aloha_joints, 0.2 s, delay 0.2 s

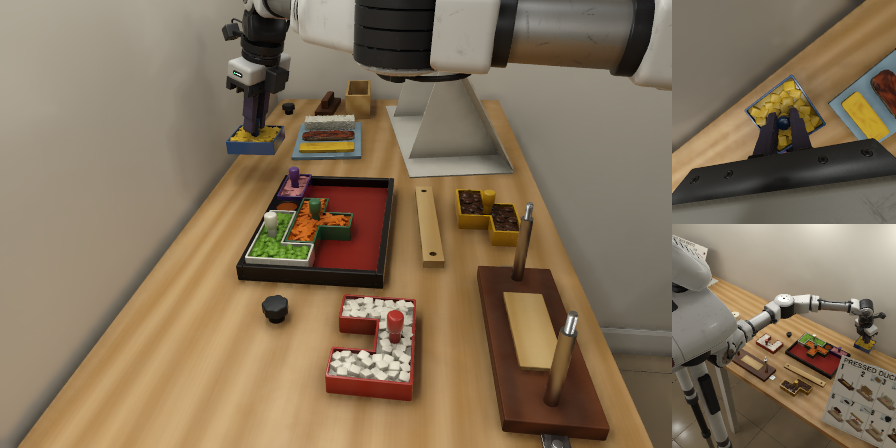R joints -13 93 92 60 -84 -77 -38, 928 -205 106, 26 -5 -96, -18 -98 0, 17. Torso joints 675. Base. Camera 469 554 407, 33 -80 -51, -93 -36 -4
[-0.223, 1.618, 1.606, 1.044, -1.469, -1.349, -0.656, 0.15, 0.675, 0.000, 0.000, 0.000]

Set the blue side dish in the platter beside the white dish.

[-0.495, 1.659, 1.568, 1.462, -1.469, -1.395, -0.802, 0.00, 0.675, 0.000, 0.000, 0.000]
